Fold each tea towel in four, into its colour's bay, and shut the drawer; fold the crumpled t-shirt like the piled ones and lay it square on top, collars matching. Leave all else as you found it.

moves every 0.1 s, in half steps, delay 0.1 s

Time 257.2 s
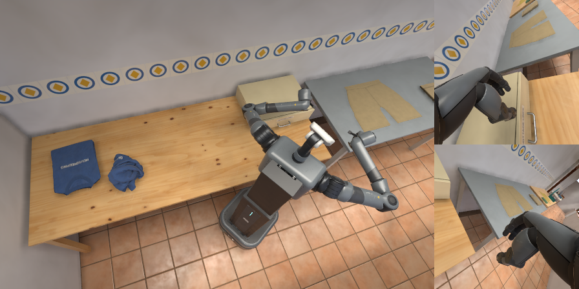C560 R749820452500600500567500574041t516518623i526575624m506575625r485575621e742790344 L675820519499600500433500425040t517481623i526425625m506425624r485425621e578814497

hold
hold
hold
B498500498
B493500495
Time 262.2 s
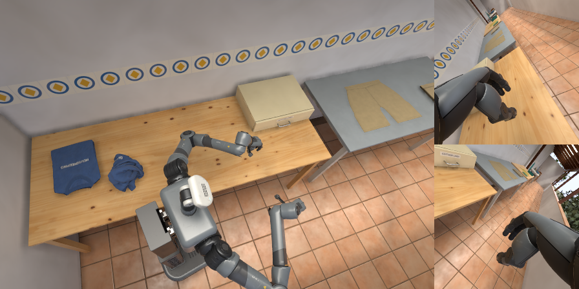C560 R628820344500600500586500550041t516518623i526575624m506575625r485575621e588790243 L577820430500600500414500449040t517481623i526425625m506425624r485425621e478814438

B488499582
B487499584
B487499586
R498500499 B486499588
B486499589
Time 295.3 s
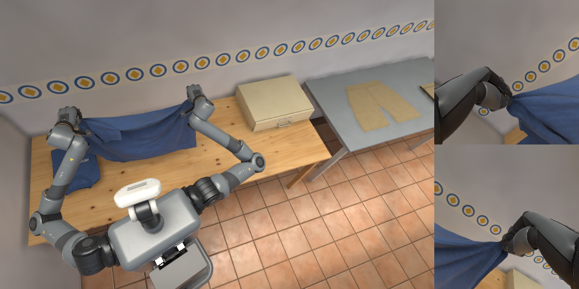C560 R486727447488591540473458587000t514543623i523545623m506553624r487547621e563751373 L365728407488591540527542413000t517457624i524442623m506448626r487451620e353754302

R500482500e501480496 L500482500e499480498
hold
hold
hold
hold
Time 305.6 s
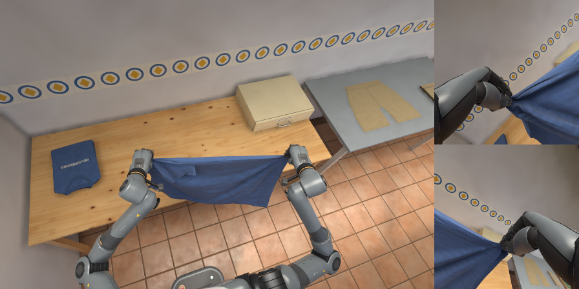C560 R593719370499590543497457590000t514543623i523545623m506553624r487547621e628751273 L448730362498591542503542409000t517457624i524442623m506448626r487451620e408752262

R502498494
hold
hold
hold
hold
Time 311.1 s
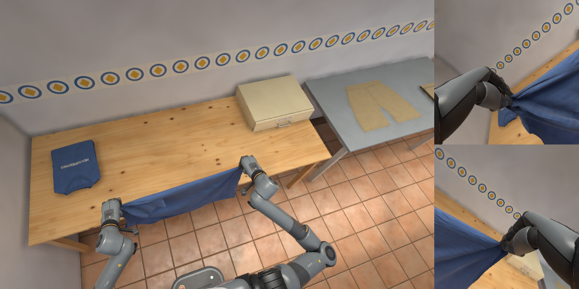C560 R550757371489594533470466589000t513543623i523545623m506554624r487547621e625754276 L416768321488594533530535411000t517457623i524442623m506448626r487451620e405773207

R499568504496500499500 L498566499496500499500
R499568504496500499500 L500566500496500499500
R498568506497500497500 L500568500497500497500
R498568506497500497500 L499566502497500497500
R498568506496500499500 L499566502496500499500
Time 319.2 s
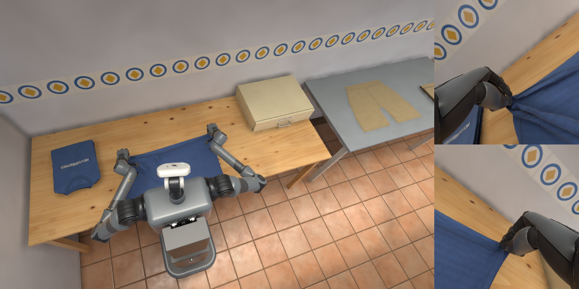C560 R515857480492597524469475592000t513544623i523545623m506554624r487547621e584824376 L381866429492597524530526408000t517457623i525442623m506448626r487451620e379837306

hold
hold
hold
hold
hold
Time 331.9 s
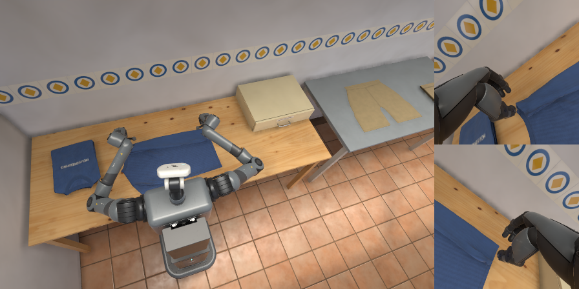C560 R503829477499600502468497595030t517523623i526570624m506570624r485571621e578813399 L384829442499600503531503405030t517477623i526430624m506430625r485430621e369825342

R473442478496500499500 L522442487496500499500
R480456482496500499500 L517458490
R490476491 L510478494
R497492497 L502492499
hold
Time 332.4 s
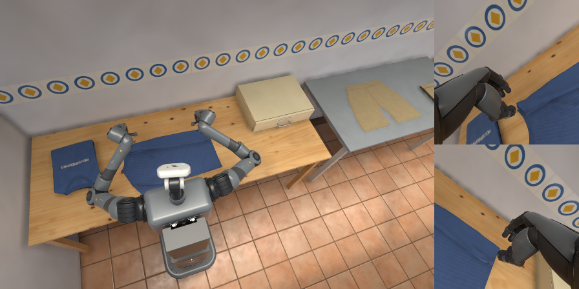C560 R497815472499600500468500595030t517523623i526570624m506570624r485571621e574808406 L389815439500600500531500405030t517477623i526430624m506430625r485430621e368821349

hold
B497500500
B488500500
B474500500
B461500500
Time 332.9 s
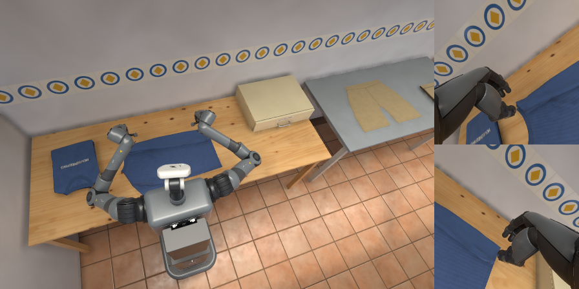C560 R497816470500600499468501595030t517523623i526570624m506570624r485571621e575808404 L390816437500600500531500405030t517477623i526430624m506430625r485430621e369821347

B450500500
B443500500
B438500500
B437500500
B439500501
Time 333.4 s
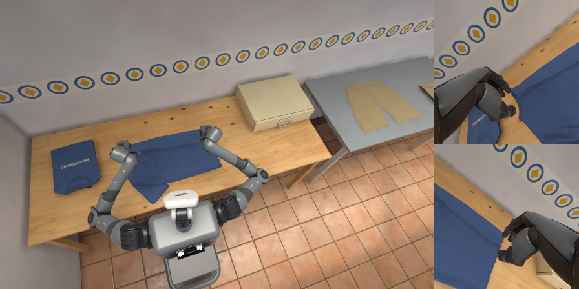C560 R507815441499600499468500595030t517523623i526570624m506570624r485571621e583808378 L399815408500600500531500405030t517477623i526430624m506430625r485430621e377821321

B445500501
B453500501
B463500500
B476500500
B489500500
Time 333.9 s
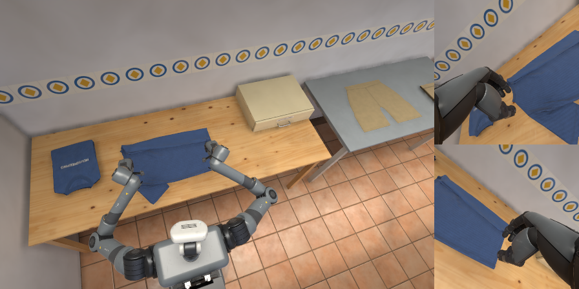C560 R515815416499600500468500595030t517523623i526570624m506570624r485571621e592808352 L407815383500600501532501405030t517477623i526430624m506430625r485430621e386821295

hold
hold
hold
hold
hold
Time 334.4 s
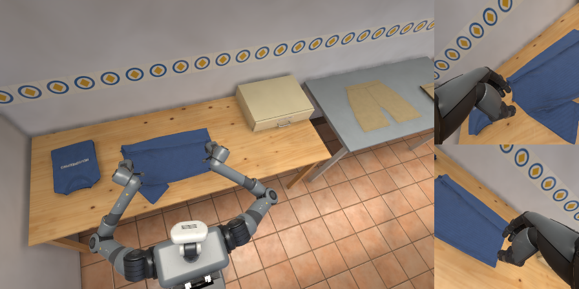C560 R515815416499600499468501595030t517523623i526570624m506570624r485571621e592808350 L407815383500600500532500405030t517477623i526430624m506430625r485430621e387821292

B504500500
B515500500
B530500500
B539500499
B539500499
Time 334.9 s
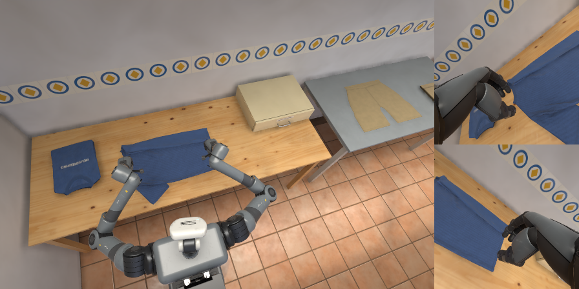C560 R513814422499600500468500595030t517523623i526570624m506570624r485571621e590808355 L405814389500600501532501405030t517477623i526430624m506430625r485430621e385821298

B528500499
B512500500
hold
hold
hold
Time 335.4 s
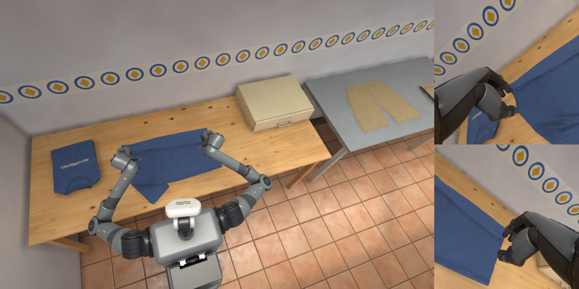C560 R509816434500600499468501595030t517523623i526570624m506570624r485571621e587808366 L402816401500600500531500405030t517477623i526430624m506430625r485430621e381821309

hold
hold
hold
hold
hold
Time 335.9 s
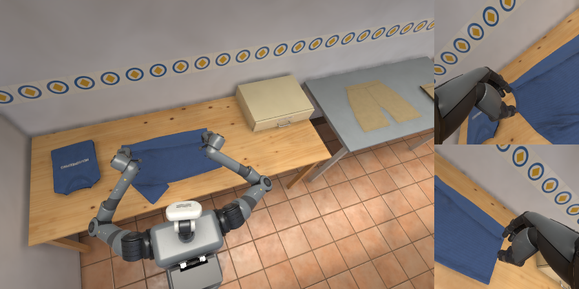C560 R509816434500600499468501595030t517523623i526570624m506570624r485571621e587808366 L402816401500600500531500405030t517477623i526430624m506430625r485430621e381821309

hold
R506514502i500501500m500501500r500499500 L506514491i500499500r500501500
R512532507t500505500i500499500m500499500 L514532485t500496500i500502500m500501500
R522546504t500501500 L522544473500502500500t500499500i500501500
R529552499t500505499i500498500 L529550460t500496500i500502500
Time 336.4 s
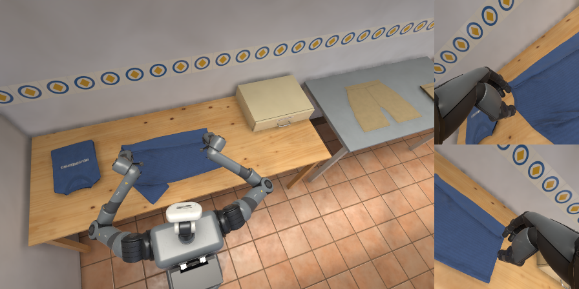C560 R511819433500600499468501595028t517525623i526570624m506570624r485570621e588809365 L404819397500600500531500405028t517475623i526430624m506430625r485431621e382823307

R530554498t500499500i500500501 L531556454t500501500
R529556499t500504500i500499500 L530558458500502500500
R527560501t500498501i500500501 L531560463
R527560501i500500499 L531560463
R525558500i500501500 L529560460498502499500
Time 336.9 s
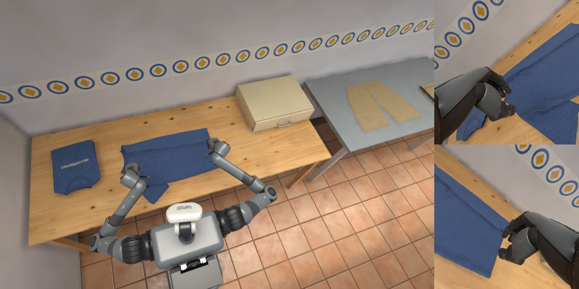C560 R519835433500600499468500595026t517527623i525569625m506569624r485570621e594814355 L412835386500600501530501405028t517475623i525432624m506431624r485431621e384830293

R525556498 L530558458
R523556498502498501500 L530558458500502500500
R525556498 L532558457499504502500
R526556497i500499500 L533558455
R526554497 L535558455500504500500
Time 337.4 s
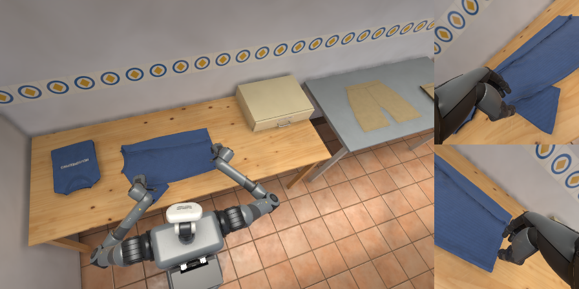C560 R526850433499600500467500594028t517525624i526570625m506569624r485570621e597817346 L420850374500600500528500404028t517476623i525432624m506431624r485431621e387834278

R524554496502502501500 L535560455
R522554495 L532560459500504500500
R518558496 L526562465500504500500e508494453
R515560498 L517564474500504500500e506494460
R511566499 L510570484i500499500e510498470
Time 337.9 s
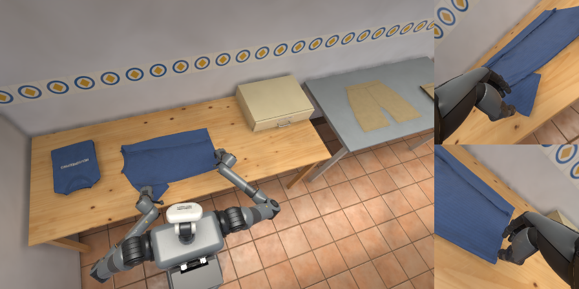C560 R532866432499600501468499595027t517525624i525569625m506569624r485570621e598821339 L429866364499600501525501403028t517476623i525432624m506431624r485431621e390835263

R508570500 L509572490
R504562501 L505562495
R502548501502500501500 L502546499
R502524501 L501526498
R501508498
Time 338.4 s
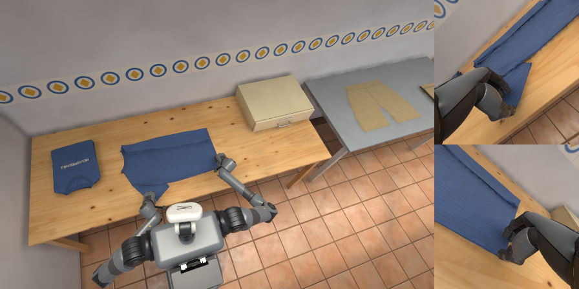C560 R534881432499600501468499595027t517525624i525569625m506569624r485570621e595826336 L430882362499600500524501403028t517476623i526431624m506431624r485431621e394835258

hold
hold
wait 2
R499498502
hold
R499498502
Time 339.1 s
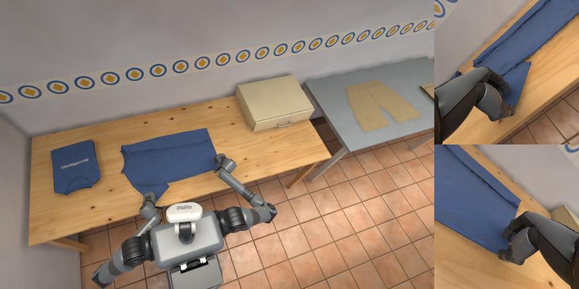C560 R534881432499600502468498595027t517525624i525569625m506569624r485570621e595827335 L430882361499600501524501403028t517476623i526431624m506431624r485431621e394836258

hold
hold
hold
R501514498 L496512501
R501538496 L491538502
R501546496 L491546502
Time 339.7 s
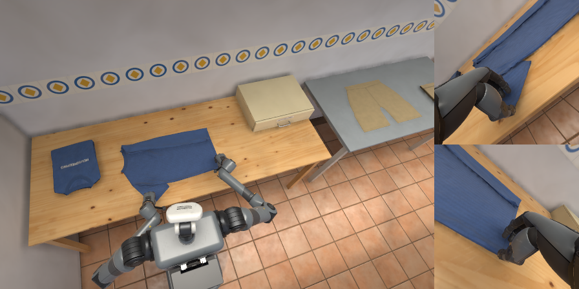C560 R534883432499600502468498595027t517525624i525569625m506569624r485570621e595827335 L429884362499600501524501403028t517476623i526431624m506431624r485431621e394836258

R501528498 L496528501
R501512498 L500512500
R500506500 L500508500
R500506500 L500508500
R499506502
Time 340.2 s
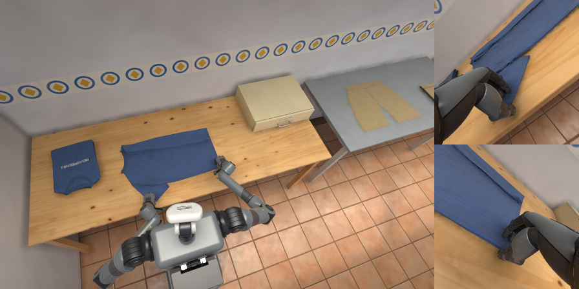C560 R534889431499600502468498595027t517525624i525569625m506569624r485570621e593829334 L429890362499600501524501403028t517476623i526431624m506431624r485431621e395836257

R500508500 Li500500501
R500510500i500501500m500500501 Lm500499501
hold
R500508500
Li500499500
Lm500498500
hold
Li500498500
Rm500501501 Lm500498501
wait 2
Rt500505500i500496500m500495500r500495500 Lt500496500i500504500m500504500r501506500
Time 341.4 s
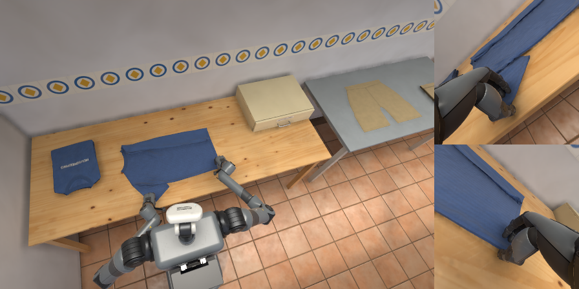C560 R534889432499600502468498595028t517525624i526569624m506568625r485570621e593830334 L429890362500600501524501403028t517475623i526431624m506431624r485431621e395836257

hold
Rt500506500i500496500m500495500r500495500 Lm500505500r501506500
Rt500506500i500495500m500495500r500495500 Lt500496500i500504500m500505500r501506500
Rt500506499m500495500r500495500 Lt500496500i500504500r501506500
Rt500507499i500495500m500495500r500495500 Lt500496500i500504500m500505500r501506500
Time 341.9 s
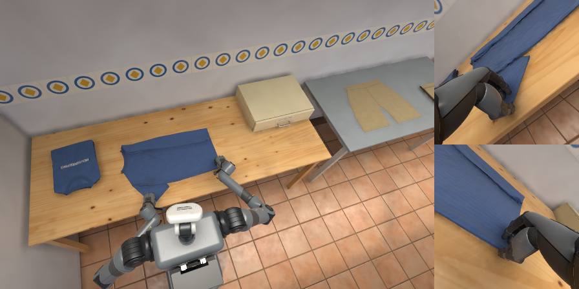C560 R534889431499600502468498595019t517528624i525564625m506562625r486563621e593830334 L429890362500600501524502403020t517472624i525435625m506436624r486439621e395836257

R500508500t500507499i500495500m500495500r500495500 Lt500495500i500505500m500505500r501506499
Ri500495500m500495500r500495500 L499508498t500495500i500505500m500505500r501506500
Rt500504500i499495500m500495500r500495500 Lt500495500i500505500m500505500r501506500
Rt500504500i499494500m500495500r500495500 L499508496498500499500t500495500i500505500m500505500r500505500
Rt500504500i499494500m500495500r500495500 Lt500495500i499505500m500505500r500505500
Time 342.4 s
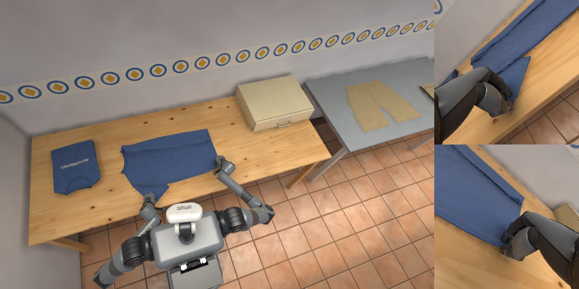C560 R533889432499600502468497595005t517535623i524557625m506555625r487555621e593830334 L429890362500600502524502403008t517466624i525441625m506443625r487448621e395836257

Rt500505500i499493500m500495500r500494500 Lt500495500i499506500m500505500
R502510499t500505500i499493499m500494500r501494500 Lt500495500i499506500m500505500
Rt500507499i499493498 Lt500494500i499507500m500505500
Rt501510497i499493497m500497498 Lt500494500i499507499m500506500
Rt503524491i499486494m500493496 Lt500493499
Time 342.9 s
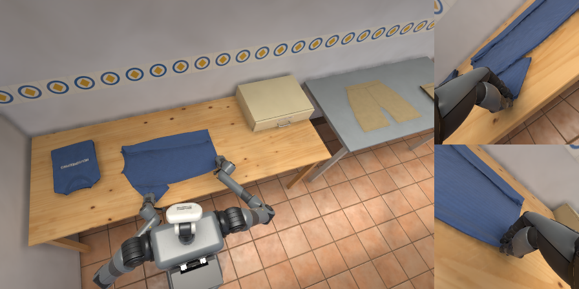C560 R533889432499600503468497595000t516536625i524552625m506551626r487548621e593830334 L429889362500600502524502403000t517460624i524447626m506449625r487452621e395836257

Rt505536483i498479490m500489494 Lt501490497i499507498m500503499
R501508498t506539480i498476489m500488494 Lt503476490i499514494m500506496
Rt506538480i498477489 L499508498t505465482i498521490m500510494
Lt507463480i498522489m500511494
R502508499498500499500m500488494
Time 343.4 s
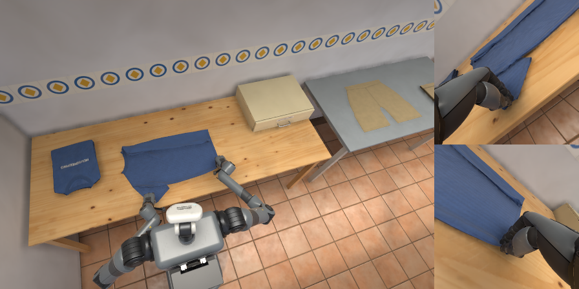C560 R533889432499600502468498595000t516539624i524550625m506551625r487547621e593830334 L429890362500600501524501403000t515456624i524452624m506451625r487452621e395836257

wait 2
R501502498 L497494503
R500496500 L496478507500498500500
R499488504498500499500 L496460514500496500500
R498480506 L495448517500494500500
R500478508 L494446521502496501500
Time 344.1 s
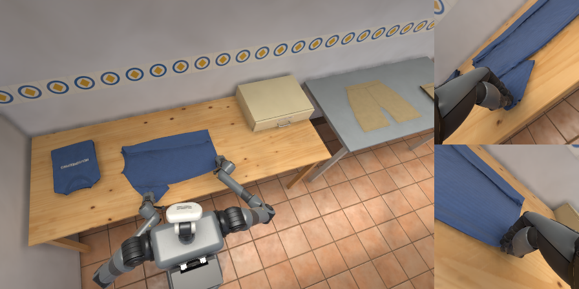C560 R533888432500600501468499595000t515539624i524550625m506551625r487547621e593829335 L428885364500600501525501403000t515456623i524452624m506451625r487452621e394836258

R499478510502500501500 L494446523504498501500
R497480512 L493448527503500503500
R495482509502500501500 L490450528503500503500t502502500i500497500m500498499r500496500
R495484511504500501500 L489450532504500501500
R497484512 L489452532504500501500e486500538
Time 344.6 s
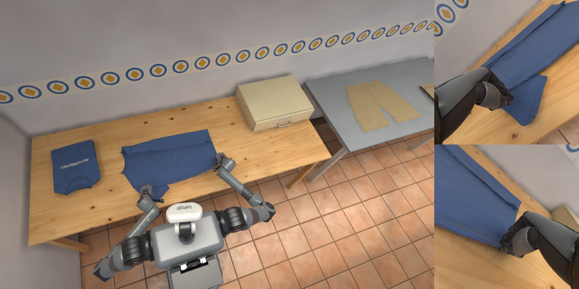C560 R533882435499600502468498595000t515539624i524550625m506551625r487547621e593828337 L426871370498600504527504404000t515456623i524450625m506450625r487452621e393837265

R497484512504500501500 L491454535506500502500t502486494i499508496m500503498e486498538
R497484512504500501500 L490454537506500502500t503480491i499512495m500505497
R496484514504500501500 L488454538506500502500t502487495i499508497m500503499
R496484514504500501500 L488456538506500502500t501497498i500503499m500501500
R496486514504500501500 L487460540506500502500t501500500i500501500m500500501
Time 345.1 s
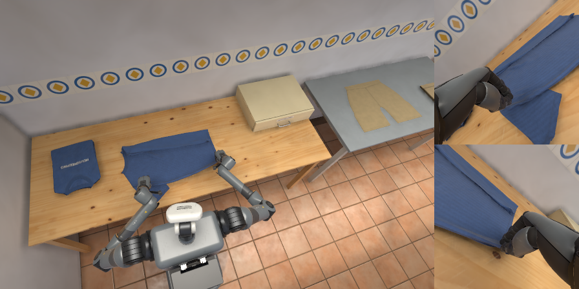C560 R532878438498600506467494594000t515539624i524549625m506551625r487547621e593827339 L423858380497600508527509404000t515455622i524448624m506449624r487448621e390837276

R494486513503500503500 L487462542t501499499
R494488515503502503500 L487464542504500501500
R496488515504502501500 L486464544506500502500
R496490515504500501500 L486468544506500502500
R495490517 L486470546506500502500t500498499
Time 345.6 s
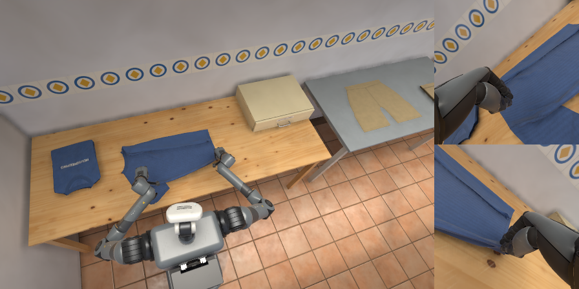C560 R530874442497600509468490594000t515539624i524549625m506551625r487547621e592828341 L420848392496599513527513405000t516458623i524448625m506449625r487448621e389836287

R495490517502500501500 L485470548506500502500
R493490517 L485472550506500502500
R493492517504500501500 L485476550506500502500
R495492517 L485478550
R496492515 L487482542504500501500e495484534
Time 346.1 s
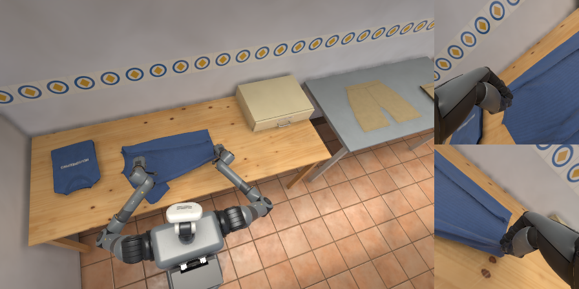C560 R529872447496599511468488594000t515539624i524549625m506551625r487547621e590828344 L416841405495598517527518405000t515458622i524448625m506449625r487448621e389834299

R497496512502500501500 L489486532504500501500
R498498506 L493492517
L499496504502500501500
L501500498
hold
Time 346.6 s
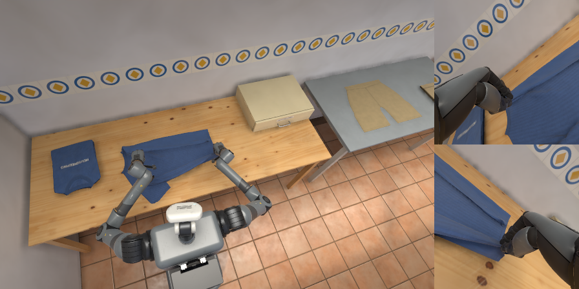C560 R528871449496599513468487594000t515539624i524549625m506551625r487547621e589828346 L413837412494598519527520406000t515458622i524448625m506449625r487448621e388831304

hold
hold
L507506483498500499500
L512512464496500499500t500503500i500496500m500495500r500496500
L517518444494500498500t500515501i501485502m500485501r499486501
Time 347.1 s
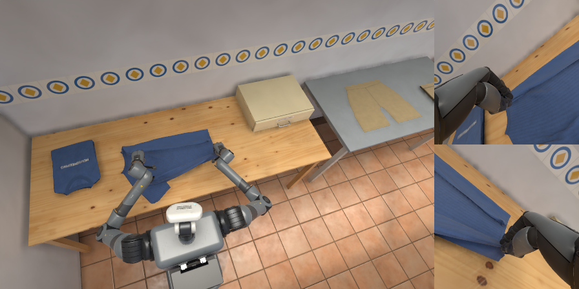C560 R528871449496599513468487594000t515539624i524549625m506551625r487547621e589828346 L414838411494598519527520406000t515458622i524448625m506449625r487448621e388832303

L520526433494500498500t500523500i502480501m500481500r498482500
L522532431492502498500t500521500i502481500m500487499
L522536433492502498500t501512500m500489499r499491499
L521536435492502498500r499494499
L521538437493502496500
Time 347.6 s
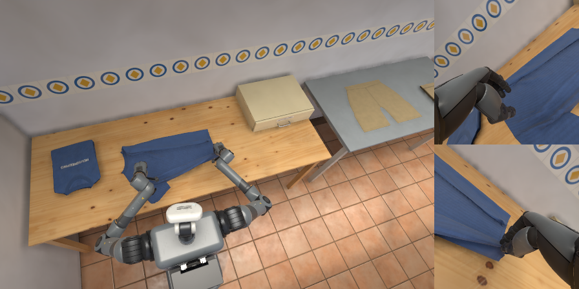C560 R528871449496599513468487594000t515539624i524549625m506551625r487547621e589828346 L419845394496599514526514405036t516481623i526427625m506430624r485430621e389836290

L519542437490500497500e501502442
L519546435490500497500t500499500e501498442
L519550437492502498500i500501499
L518554439492502498500
L518556447490502497500
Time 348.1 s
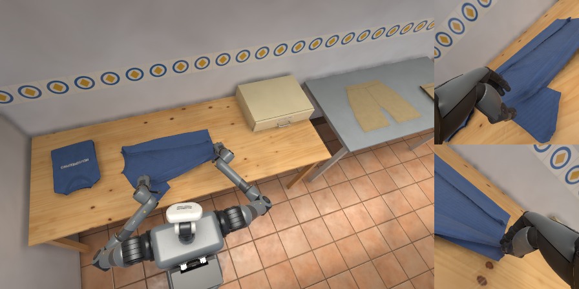C560 R528871449496599513468487594000t515539624i524549625m506551625r487547621e589828346 L424857376498600507525507403039t516481623i526425625m506426624r485426621e390836273

L516560457490502497500
L509566467
L506570477
L504562486498500499500
L502548494
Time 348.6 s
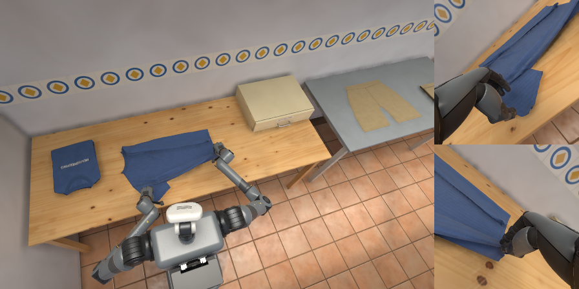C560 R528871449496599513468487594000t515539624i524549625m506551625r487547621e589828345 L428874365500600501524501403039t516481623i526426624m506426624r485426621e393836261

L501528498
hold
hold
hold
L498518506
L496554514
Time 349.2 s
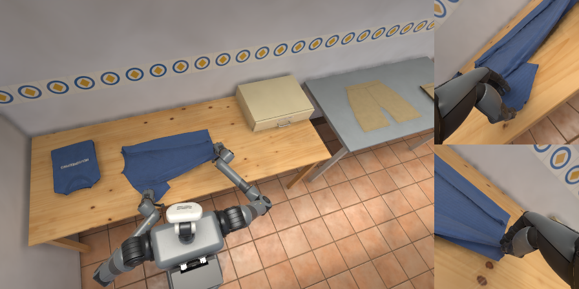C560 R528871449496599513468487594000t515539624i524549625m506551625r487547621e589828345 L428880364500600500524500403039t516481623i526426624m506426624r485426621e394837259

L498562514
L500536508
L499512502
L501510498i500499501
Lm500499501
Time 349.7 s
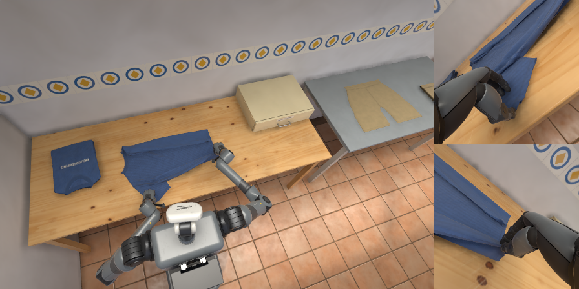C560 R528871449496599513468487594000t515539624i524549625m506551625r487547621e589828345 L428890367500600501524501403037t516481623i526427624m506427624r485426621e396839261

L499508498t501500501
hold
hold
L501508498m500498501
Li500498500
hold
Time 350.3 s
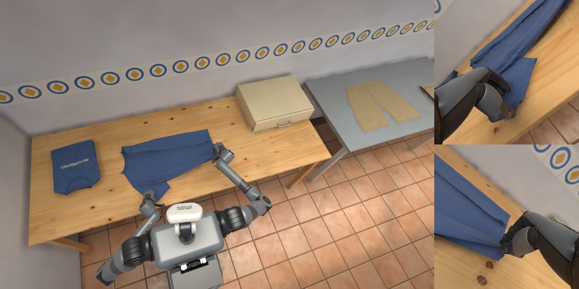C560 R528871449496599513468487594000t515539624i524549625m506551625r487547621e589828345 L428890367500600501524501403037t517480624i526427625m506426625r485426621e396839260

hold
hold
L500506500i500498501
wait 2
Lt500495500i500504500m500504500r500504500
L499508498t500494500i499506500m500505500
Lt500494500i499507500m500505500r500504500
Lt500494500i499507500m500505500r500504500
Lt500494500i499507500m500505500r500504500
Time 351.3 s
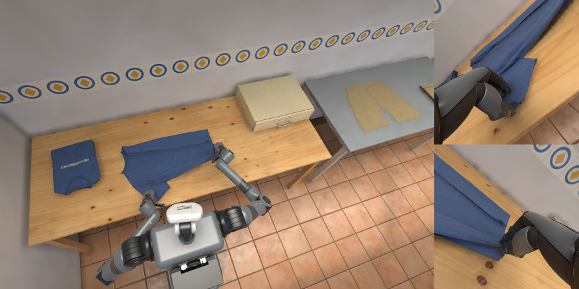C560 R528871449496599513468487594000t515539624i524549625m506551625r487547621e589828345 L428890367500600501524501403029t517476624i526431625m506431625r485430621e396839261

Lt500495499i499508499m500505500r500504500
Lt500494500i499508499m500505500r500504500
Lt500495500i499508499m500505500r500504500
Lt500496500m500505500r500504500
Lt500494500i499506500m500505500r500504500
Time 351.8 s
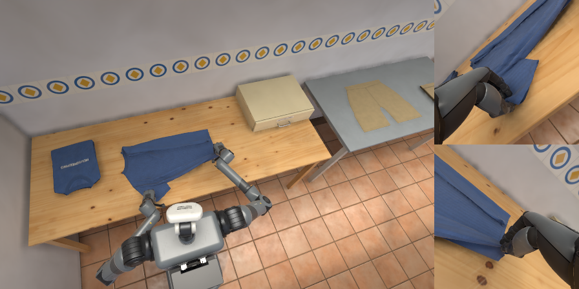C560 R528871449496599513468487594000t515539624i524549625m506551625r487547621e589828345 L428890367500600501524501403013t517469624i525440625m506438625r486436621e396839261

Lt500494500i499506500m500505500r500504500
Lt500494500i499506500m500505500r500504500
Lt500494500i500503500m500505500r500504500
Lt500493499i500501499m500506500r500504500
Lt500493499m500506500r500504500
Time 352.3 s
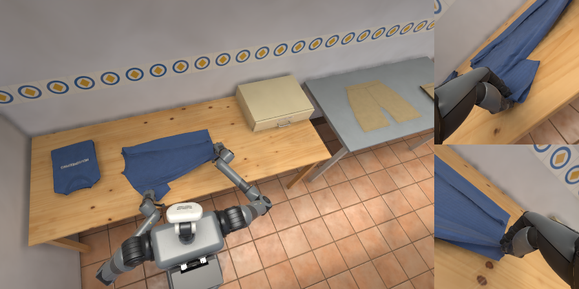C560 R528871449496599513468487594000t515539624i524549625m506551625r487547621e589828345 L428889367500600502524502403002t517463625i524445626m506444625r486442621e396839261

Lt500492499m500506499r500504500
Lt501493498i500505499m500502499r501506500
Lt502479492i499513496m500506497r501507500
Lt505467484i498521492m500510495
Lt506462479i498523489m500513493
